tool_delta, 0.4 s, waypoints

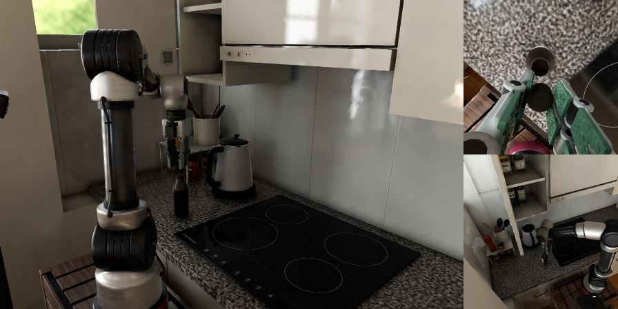R -178 383 1154, 0 100 1, 94 0 -35, 27. Camera 587, 0 30 95, 100 0 0

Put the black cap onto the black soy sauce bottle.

R521493522500500500473
